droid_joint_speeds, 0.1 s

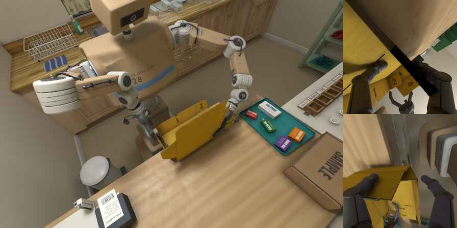R joints 120 11 -108 138 -65 -7 49, 297 -110 958, 27 12 -96, -94 25 -24, 92, tips 0 -54 146, 0 54 147. L joints 68 49 -90 85 -28 28 -83, 450 150 885, 15 -84 -52, 78 -22 59, 54, tips 0 36 146, 0 -34 146. Torso joints 499. Base. Camera 717 -183 1609, -55 25 -80, 54 83 -12

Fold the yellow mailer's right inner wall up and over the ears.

[-0.01, -0.70, -0.06, -0.56, -0.23, 0.10, 0.05, 0.27, 0.000, 0.000, 0.000, 0.000, 0.000, 0.000, 0.00, 0.00, 0.00, 0.00, 0.00, 0.00, 0.00, 0.26, 0.000, 0.000, 0.000, 0.000, 0.000, 0.000, 0.000, 0.000, 0.000, 0.00]
